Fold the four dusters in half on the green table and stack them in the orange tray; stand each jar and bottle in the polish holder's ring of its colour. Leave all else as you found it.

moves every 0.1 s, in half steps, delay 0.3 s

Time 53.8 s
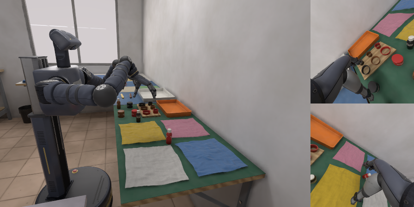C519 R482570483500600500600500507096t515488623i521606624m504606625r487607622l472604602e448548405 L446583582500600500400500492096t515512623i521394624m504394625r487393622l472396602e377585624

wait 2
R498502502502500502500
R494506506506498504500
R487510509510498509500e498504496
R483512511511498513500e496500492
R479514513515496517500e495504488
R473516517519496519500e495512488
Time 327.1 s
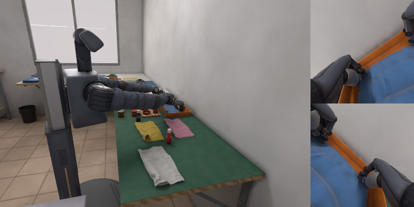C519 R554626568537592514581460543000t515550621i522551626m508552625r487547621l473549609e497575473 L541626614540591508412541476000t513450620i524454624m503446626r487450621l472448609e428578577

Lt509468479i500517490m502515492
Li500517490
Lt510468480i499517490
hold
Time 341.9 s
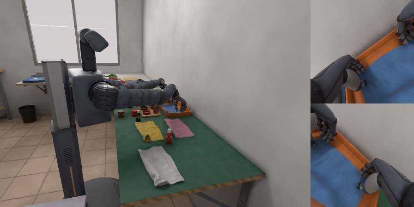C519 R550623566496600504589502545023t515528625i521566625m504566625r487566621l472568609e505569476 L538623610501600496403500475023t515472624i521434625m504435625r487433621l473432609e446581567

hold
R502504501 L502504501
R500506500 L500506500
R498508499 L500506500
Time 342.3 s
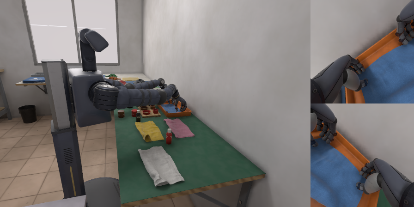C519 R550622566497600504589501545023t515528625i521566625m504566625r487566621l472568609e505569476 L538623610501600496403500475023t515472624i521434625m504435625r487433621l473432609e446581567

R498510499 L500508500
R500510500 L500510500
R502510501 L500512500
R500508500 L500508500
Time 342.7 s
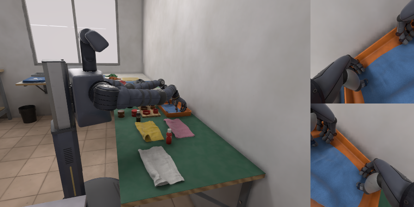C519 R550624566497600504589501545023t515528625i521566625m504566625r487566621l472568609e505569476 L538624610501600496403500475023t515472624i521434625m504435625r487433621l473432609e446581567

R500506500 L498506499
R500506500
Rm500501501
Ri500501500 Lt501501500
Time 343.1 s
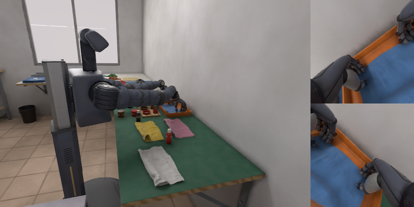C519 R550625566497600504589501545022t515528625i521565625m504565625r487566621l472568609e504570476 L538626610502600496403501475023t515472624i521434625m504435625r487433621l473432609e446581566

Rt500500499
Rt500505500i500496500m500497501r500497500l501496500 Lt501497500i500503500m500504500r500504500l500504500
Rt500506500m500496501r500496500l501495500 Lt500496500i500504500m500505500
R500504500t500505500i500495500m500496500l500495500 Li500504500m500505500r500504500l500504500
Rt500505500i500495500m500495500r500496500l500495500 Lt500496500i500504500m500505500r500504500l500504500
Rt500505500i500495500m500495500r500496500l500495500 Li500504500m500505500r500504500l500504500
Rt500505500i500495500r500496500l500495500 Lt500497500i500504500m500505500r500504500l500504500
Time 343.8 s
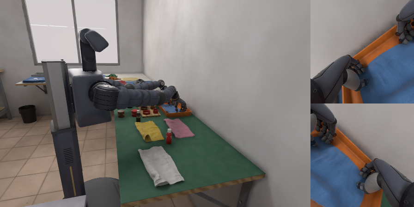C519 R550625566497600504589501545015t515532625i521562625m504562625r487564621l473564609e504570476 L537626610502600496403500475017t515469624i521437625m504438625r487437621l473435609e446581566

Rt500506500i500494500m500496501r500496500l500495500 Lt500496500i500504500m500505500r500504500l500504500
Rt500506499i500494499m500495500r500496500l500495500 Lt500496500i500504500m500505500r500504500l500504500
Rt500507499i500493499m500495500r500496500l500495500 Lt500496500i500505500m500505500r500505500l500504500
Rt499507499i500493499m500494499r500496500l500495500 Lt500495500i500505500m500505500r500505500l500505500
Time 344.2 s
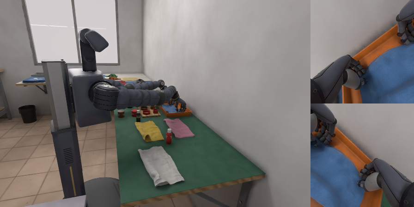C519 R550625566497600504589501545007t515536625i521557626m504557625r487559621l472559609e504570476 L537626610501600496403500475009t515466624i521442625m504444625r487441621l473440609e446581566

Rt499506500m500495500r500495500l500495500 Lt500495500i500505500m500505500r500505500l500505500
Rt499502499i500498499m500494499r500495500l500496500 Lt500494500i500506500m500505500r500505500l500505500
Rt500505498i499495498m500498499r500493500 L502504501t500497499i500507498r500505500l500505500
Rt501522491i498486495m501494497 Lt501487496i499507497m500504498r500504500
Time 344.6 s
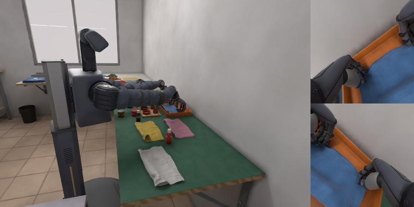C519 R550625566497600504589501545000t516539625i522554626m504553626r487554621l472553609e504570476 L537626610502600496403501475002t515464625i521446626m504449626r487447621l472445609e446581566

Rt504538481i497478490m501490494 Lt503468487i498516493m501509495
Rt506548471i497471486m501487493 Lt506453475i497522489m502513492
R501506498 Lt508450471i498525487m502515492
Lm502514491
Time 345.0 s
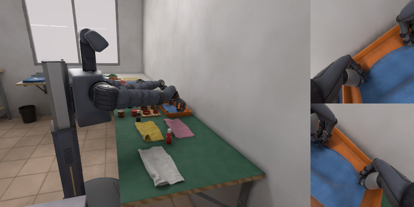C519 R550625566497600504589501545000t515539625i521553626m504551626r487547622l472549609e504570476 L538625610502600496403501475000t514465626i521451625m504451626r487452622l472451609e446581566

hold
Rt505546471 Li497527486
hold
hold
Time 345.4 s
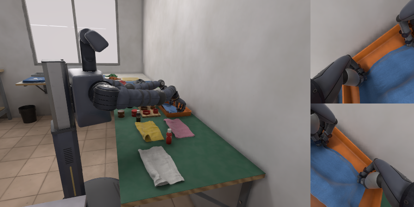C519 R550625566497600504589501545000t517540625i522552626m507551626r487547621l472549609e504570476 L537626610502600496403501475000t515461625i521449626m504451626r487453622l472451609e446581566

R503500499 L502498501
R504494500 L503492502
R506488501 L506486501
R504482500 L506478501
R504478500 L504478500
R504480500 L504480500
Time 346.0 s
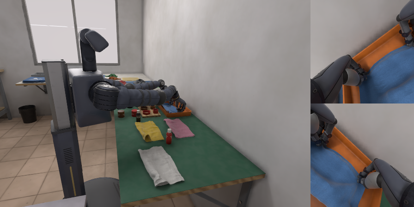C519 R550624566496600504589502545000t517540625i522552626m507551626r487547621l472549609e504569477 L538624610501600496403500475000t515461625i522449626m504452626r487453622l472451609e447580567

R504482500 L504482500
R504486500 L504486500
R503492499 L503492499
hold
